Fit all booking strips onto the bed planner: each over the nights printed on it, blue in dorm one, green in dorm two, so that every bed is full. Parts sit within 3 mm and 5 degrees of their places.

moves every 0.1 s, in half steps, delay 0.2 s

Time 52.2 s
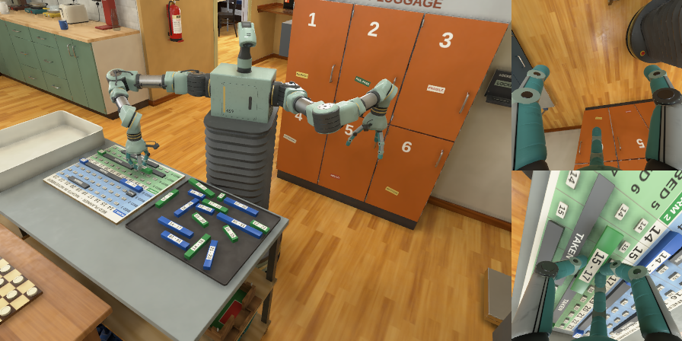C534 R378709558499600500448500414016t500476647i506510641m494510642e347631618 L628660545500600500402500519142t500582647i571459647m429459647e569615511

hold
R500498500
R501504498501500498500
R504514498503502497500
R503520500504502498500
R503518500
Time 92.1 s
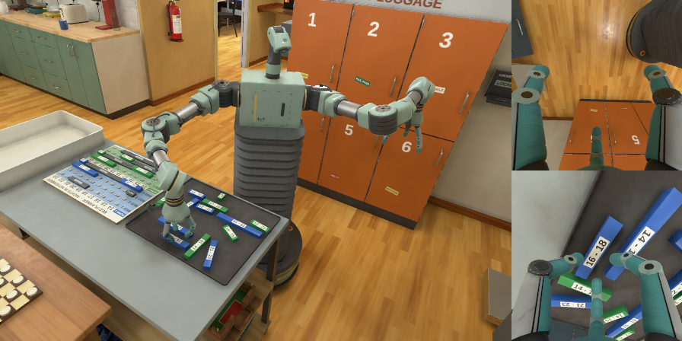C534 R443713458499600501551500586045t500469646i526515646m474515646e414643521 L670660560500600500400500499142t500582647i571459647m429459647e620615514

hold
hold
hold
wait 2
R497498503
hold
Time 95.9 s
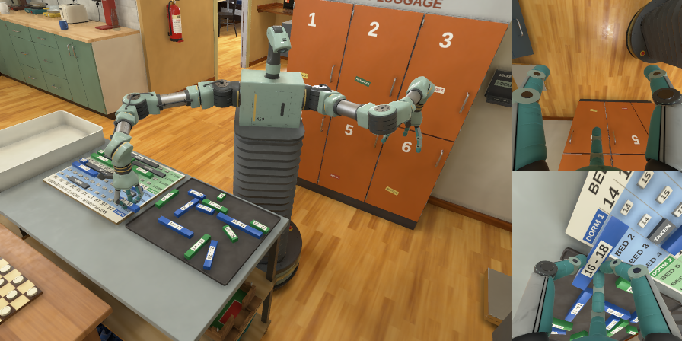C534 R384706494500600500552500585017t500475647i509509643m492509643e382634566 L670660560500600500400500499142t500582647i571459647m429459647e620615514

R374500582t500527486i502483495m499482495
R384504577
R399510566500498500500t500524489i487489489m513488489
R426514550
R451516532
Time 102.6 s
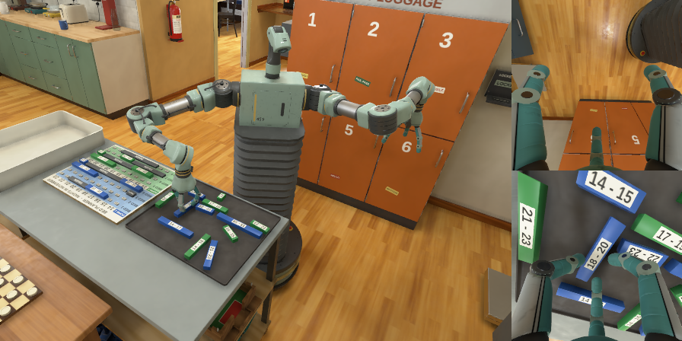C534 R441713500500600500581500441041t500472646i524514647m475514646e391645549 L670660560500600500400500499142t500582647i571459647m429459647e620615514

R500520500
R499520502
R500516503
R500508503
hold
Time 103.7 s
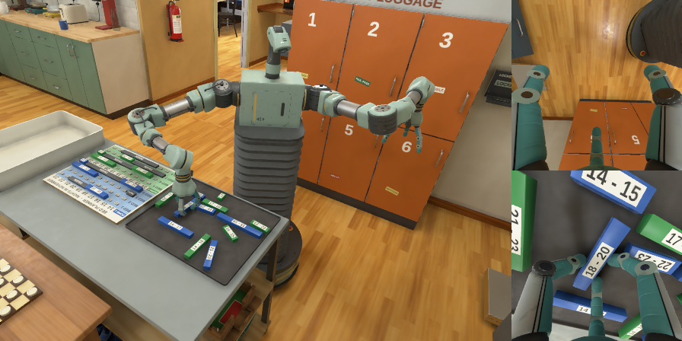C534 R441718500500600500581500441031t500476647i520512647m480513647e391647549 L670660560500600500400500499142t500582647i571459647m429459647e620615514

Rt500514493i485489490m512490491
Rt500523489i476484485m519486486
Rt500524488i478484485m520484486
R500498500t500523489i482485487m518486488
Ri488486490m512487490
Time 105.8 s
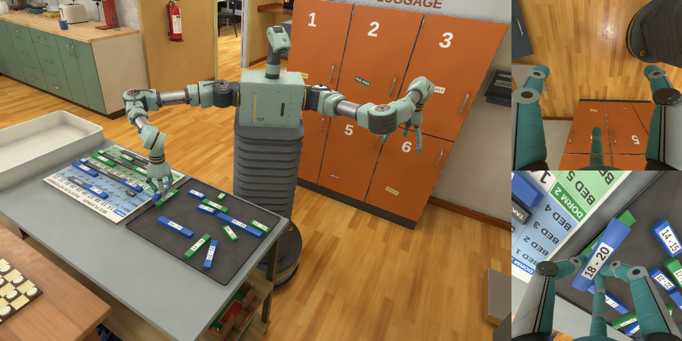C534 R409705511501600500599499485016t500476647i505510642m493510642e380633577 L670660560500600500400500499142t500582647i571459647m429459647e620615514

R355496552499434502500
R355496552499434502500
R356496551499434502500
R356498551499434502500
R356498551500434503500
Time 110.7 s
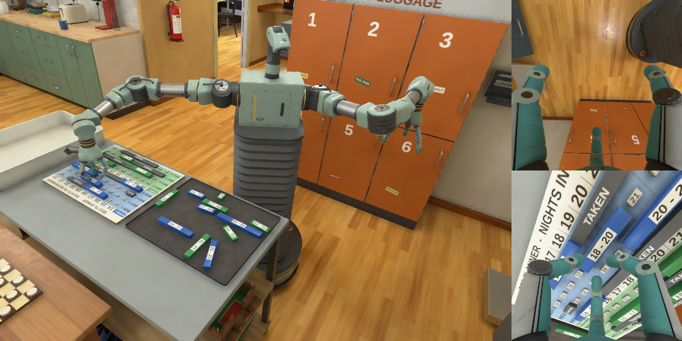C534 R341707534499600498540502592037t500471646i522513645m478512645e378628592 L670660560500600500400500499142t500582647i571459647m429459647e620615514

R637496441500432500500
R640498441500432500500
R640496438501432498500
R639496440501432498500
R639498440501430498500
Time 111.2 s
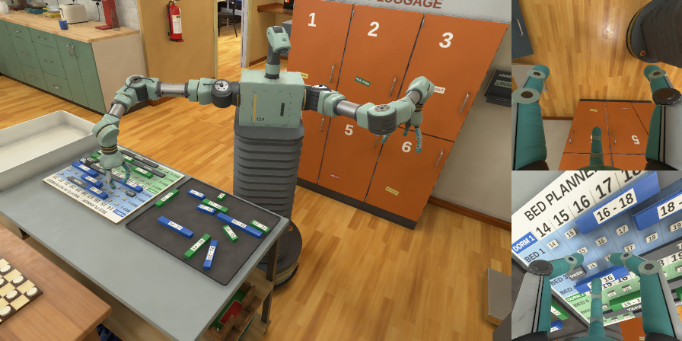C534 R370707521499600499489501599045t500469646i527516646m473515646e378629588 L670660560500600500400500499142t500582647i571459647m429459647e620615514

R639498440500430500500
R640498441500430500500e517536412
R639496440500432500500e524534405
R639496440500432500500e532528395
R639496440500432500500
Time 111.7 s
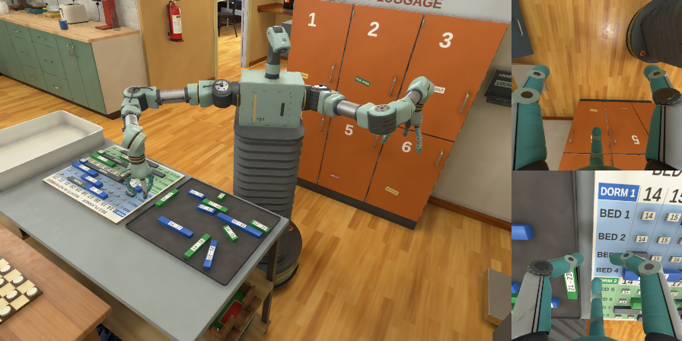C534 R402707506499600499438500578046t500469646i527516646m473515646e381637571 L670660560500600500400500499142t500582647i571459647m429459647e620615514

R639498440500430500500
R639498440500432500500
R637498441500432500500
R637496441500432500500
R637496441500430500500
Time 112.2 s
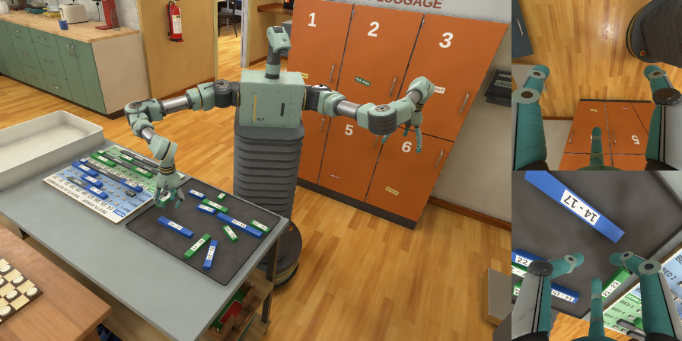C534 R434707491500600499406500534046t500469646i527516646m473515646e393642545 L670660560500600500400500499142t500582647i571459647m429459647e620615514

R639498440500430500500
R637500441501432498500
R636502443501432498500
R625510447500438500500
R609518454500446500500
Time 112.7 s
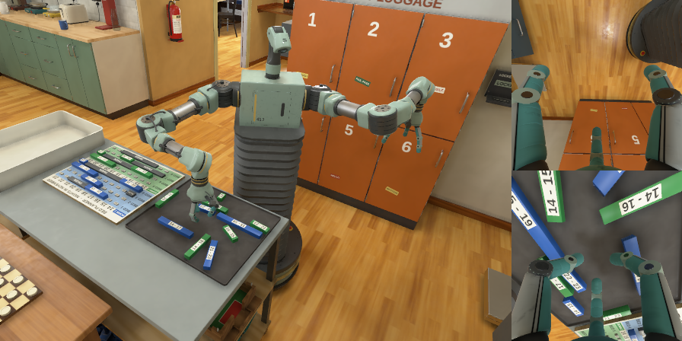C534 R466707477500600500402500479046t500469646i527516646m473515646e415642520 L670660560500600500400500499142t500582647i571459647m429459647e620615514

R580526466498460499500
R551528478498474499500
R523522491498486499500
hold
hold
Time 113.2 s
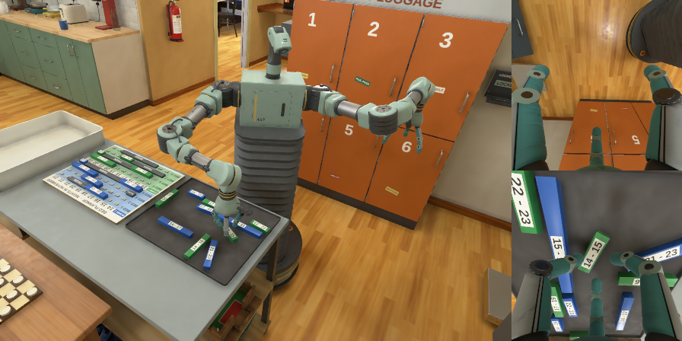C534 R487712468500600500416500446046t500469646i527516646m473515646e432644511 L670660560500600500400500499142t500582647i571459647m429459647e620615514

hold
hold
hold
hold
R495498503
hold
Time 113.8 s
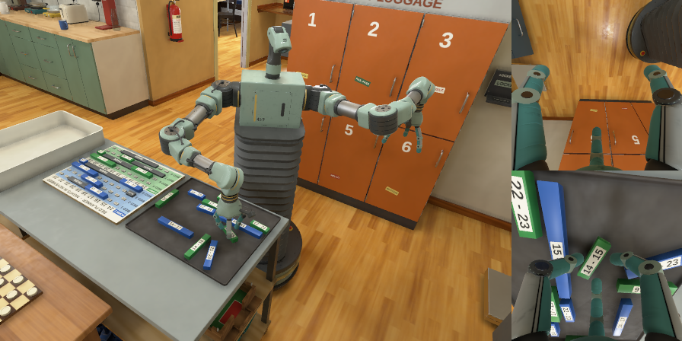C534 R488713468500600500416500445046t500469646i527516646m473515646e432644511 L670660560500600500400500499142t500582647i571459647m429459647e620615514

hold
R497498503
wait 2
R497512503
R497526503t500504500i497498500m503498500
R497530503t500512500i490494500m510494500
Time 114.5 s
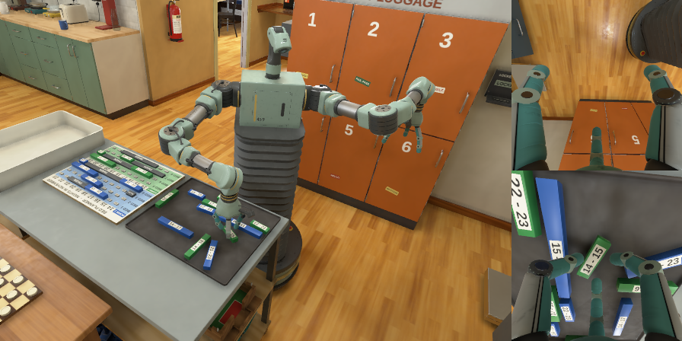C534 R487713468500600500416500445046t500469646i527516646m473515646e432645511 L670660560500600500400500499142t500582647i571459647m429459647e620615514

R500522503t500512500i490494500m510494500
R499510504t500512500i490494500m511494500
Rt500504498i496496498m504497498
Rt500512494i488490492m512490492
Rt500520489i479484485m521484485
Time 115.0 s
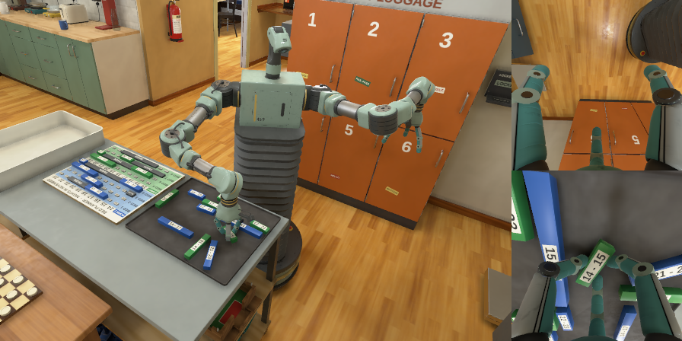C534 R487718468500600500416500445029t500477648i519513648m482513648e432647511 L670660560500600500400500499142t500582647i571459647m429459647e620615514

Rt500523488i478483484m522483484
Rt500524487i486484489m514484489
R499494502t500523488i495485494m505484494
R499484502i497484495m504483494
R499470502
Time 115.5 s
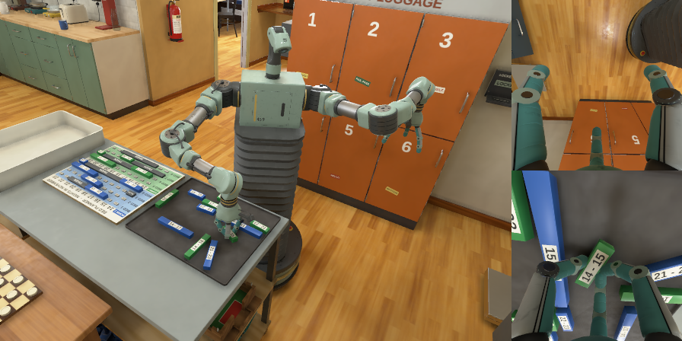C534 R487718468500600500416500445016t500477647i506511641m494511641e432648511 L670660560500600500400500499142t500582647i571459647m429459647e620615514

R496456505i497483495m503482494
R487448510500506500500
R476448516500516500500i499483495m501482495
R453456533500532500500i489487490m512487490e451488524
R431466549500546500500e432502539
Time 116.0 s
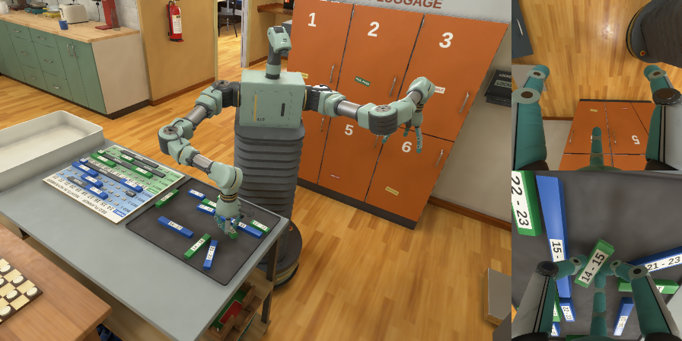C534 R486711469500600500415500447016t500476647i507510642m493510642e429642512 L670660560500600500400500499142t500582647i571459647m429459647e620615514

R410480565500560500500e411506558
R399490574500570500500e406510569
R396498582500576500500
R399498587500576500500
R402498587500576500500
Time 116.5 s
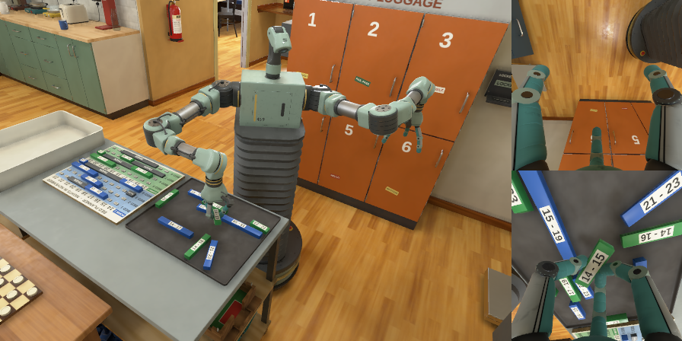C534 R468705482500600499401500487016t500476647i506511641m494511642e409643526 L670660560500600500400500499142t500582647i571459647m429459647e620615514

R405498589503576500500
R408498592503576500500
R411498595502576501500
R414498597500576500500
R417498597500576500500
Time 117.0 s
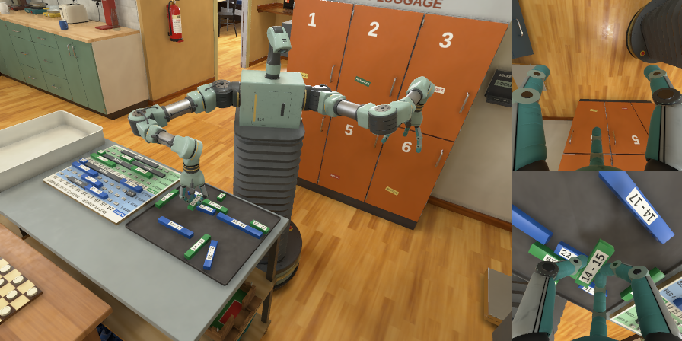C534 R446705502500600500412500547016t500476647i506511641m494511642e390643550 L670660560500600500400500499142t500582647i571459647m429459647e620615514

R420498600500576500500
R423498602502576501500
R424498606502576501500
R426498608500576500500
R429498610500576500500
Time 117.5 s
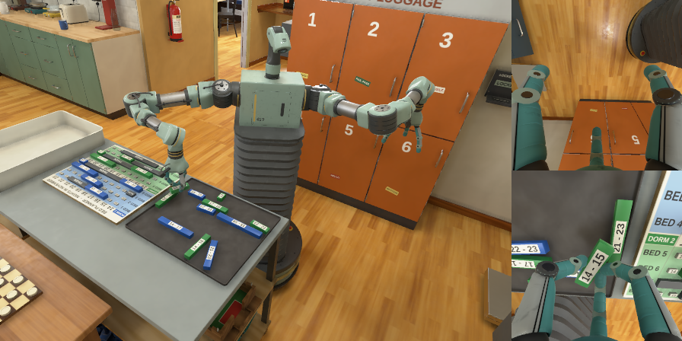C534 R427705525500600500454500589016t500476647i506511641m494511642e379634579 L670660560500600500400500499142t500582647i571459647m429459647e620615514

R433498611501576498500
R436498614501576498500e514428628
R441500615500574500500
R447506608500570500500
R455510596502560501500
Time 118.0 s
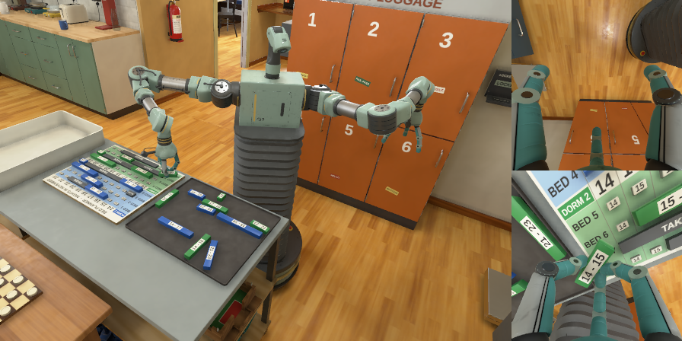C534 R411706551500600500514500599016t500476647i506511641m494511642e381616610 L670660560500600500400500499142t500582647i571459647m429459647e620615514

R467516572502544501500
R480516548500528500500
R490512523500514500500
R497504510
hold
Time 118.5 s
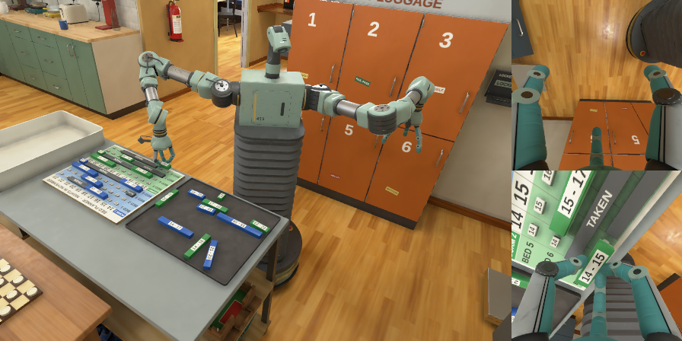C534 R403709568500600500550500587016t500476647i506511641m494511642e386610624 L670660560500600500400500499142t500582647i571459647m429459647e620615514

R500498503500500500500
hold
R500500503
R502508501499500502500
R500518500
R500520500
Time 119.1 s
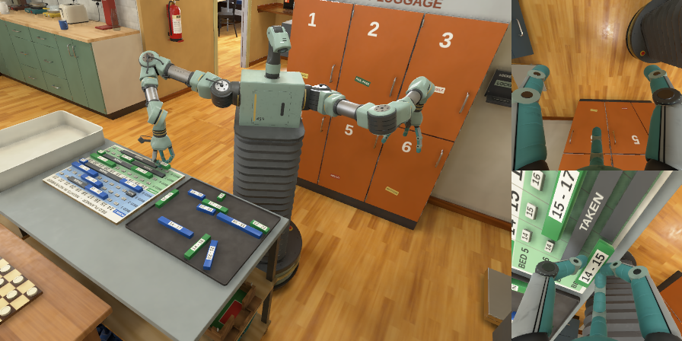C534 R402710569500600500551500586016t500476647i506511641m494511642e386611624 L670660560500600500400500499142t500582647i571459647m429459647e620615514

R499516502499500502500
R500508503
R500504503t500518492i491491493m509491493
R502502501t500506498i497496498m503496498
R502502501t500499500i501500500m499500500
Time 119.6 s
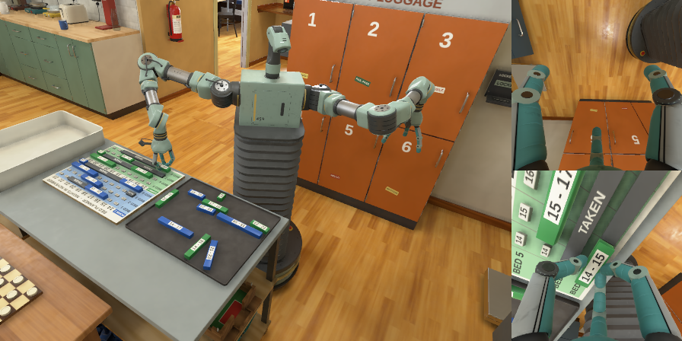C534 R402714569499600500551501586016t500476647i506511641m494511642e385612622 L670660560500600500400500499142t500582647i571459647m429459647e620615514

Rt500498500i502501500m498501500
Rt500497499i503501500m497501500
Rt500497499i504502500m496502500
Rt500496500i511503503m489503503
Rt500498500i512502504m488502504
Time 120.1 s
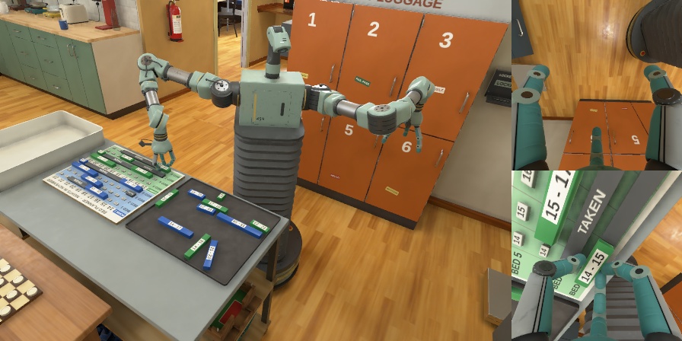C534 R402714569499600500551501586023t500472646i509512642m491512642e385613622 L670660560500600500400500499142t500582647i571459647m429459647e620615514

Rt500501501i511501504m489501504
Rt500501500i507500502m493500502
Ri504500501m496500501
R502498501i503500501
hold
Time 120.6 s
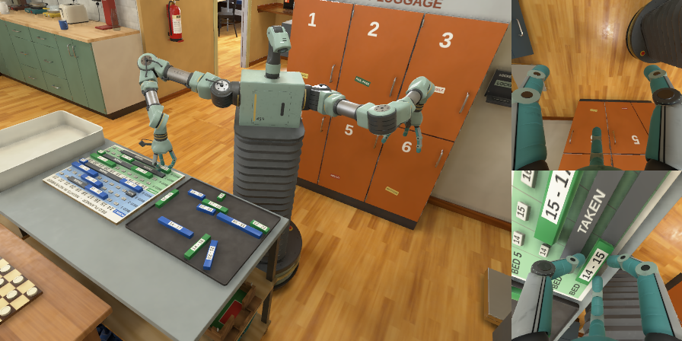C534 R402714569499600500551501586038t500472646i522514646m477514646e385613622 L670660560500600500400500499142t500582647i571459647m429459647e620615514

Rm499500500
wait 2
R502494501
R502486501
R500476503
R500470500i499499500m501500500
R506470490i501500500m500500501
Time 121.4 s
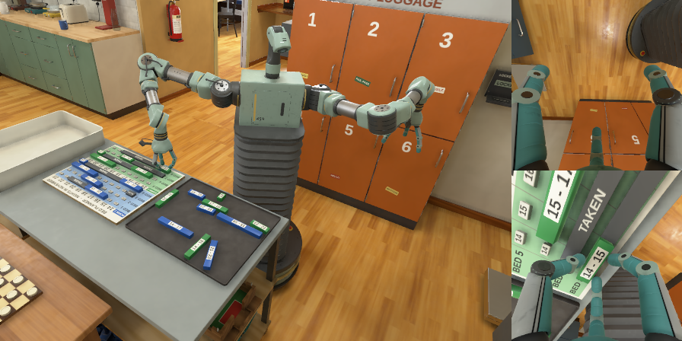C534 R403712568499600500551501586039t500472646i524514647m476514646e385612623 L670660560500600500400500499142t500582647i571459647m429459647e620615514

R513474472i501500500
R528480443498498499500i500501500
R542484417m500500499
R562490397501496498500m500500499
R575494391501496498500
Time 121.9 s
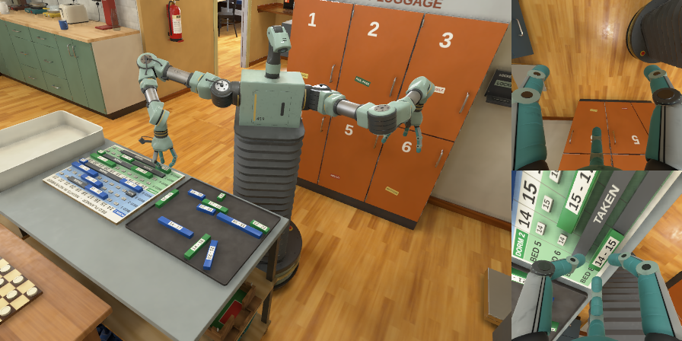C534 R407707559499600499551501586040t500472646i524514647m476514647e383614616 L670660560500600500400500499142t500582647i571459647m429459647e620615514

R586498394500496500500i500499500
R593498404
R601498416498496499500
R609498425498496499500
R616498436500496500500e534566350
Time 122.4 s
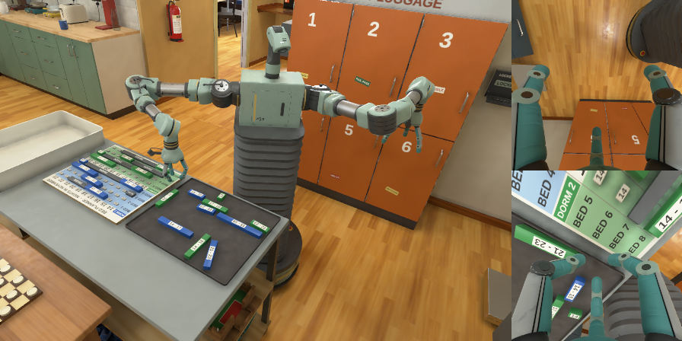C534 R426707535500600500548500588039t500472646i524514647m476514646e379631584 L670660560500600500400500499142t500582647i571459647m429459647e620615514

R624498448500496500500e549560347
R630498459500496500500
R634502470500496500500
R629510482
R618518491498496499500
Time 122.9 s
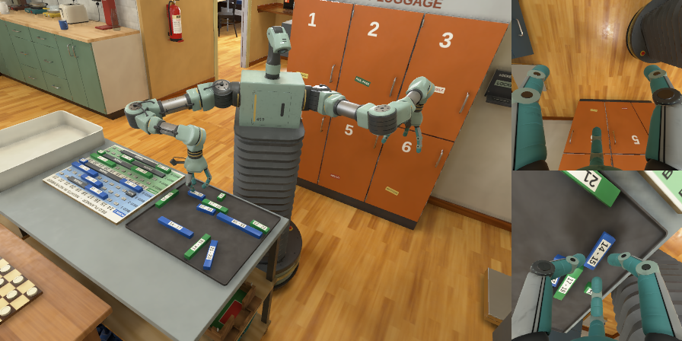C534 R455707523500600500545500589039t500472646i524514647m476514646e391646550 L670660560500600500400500499142t500582647i571459647m429459647e620615514

R589528498
R558530503
R529522504
hold
hold
